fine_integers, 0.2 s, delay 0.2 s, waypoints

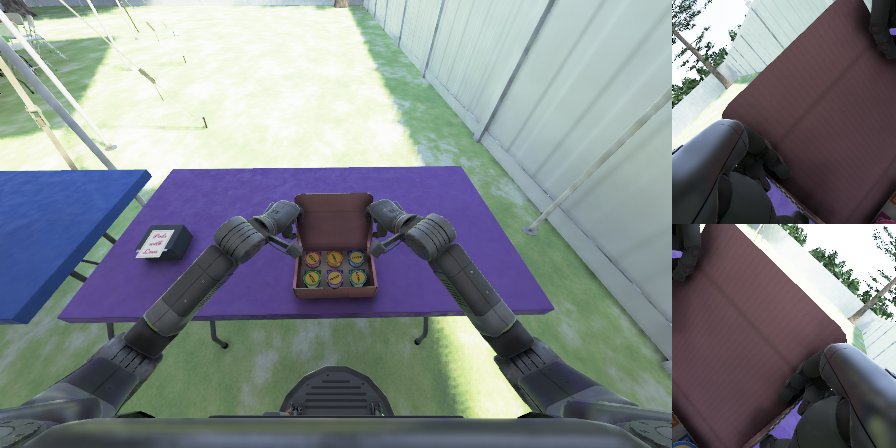R 489 -101 965, 35 14 -93, 85 38 37, 20, tips 15 22 125, 15 71 125, 6 43 74, -10 41 66, -21 39 60. L 485 111 966, 36 -12 -93, -86 34 -38, 21, tips 16 -21 125, 15 -71 125, 7 -43 74, -10 -40 66, -21 -39 59. Base. Head 0 49. Camera 71 0 1453, 66 0 -75, 0 -100 0
48861,-10136,96514,15678,24204,4551,2020,1530,2186,12479,1535,7066,12543,640,4345,7410,-950,4077,6618,-2116,3933,5986,48465,11148,96602,-16294,23724,-4509,2066,1562,-2142,12452,1513,-7097,12542,669,-4320,7403,-1008,-3983,6593,-2129,-3925,5923,0,0,0,7,8489

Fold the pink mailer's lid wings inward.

48666,-12754,100152,13821,26129,5673,2903,1730,1486,12379,1448,7517,12539,637,4344,7418,-951,4076,6625,-2097,3936,5996,47845,13840,100234,-14707,25455,-5578,2932,1862,-1442,12452,1502,-7519,12540,663,-4306,7399,-1017,-3986,6555,-2134,-3940,6000,9,-6,0,26,8368
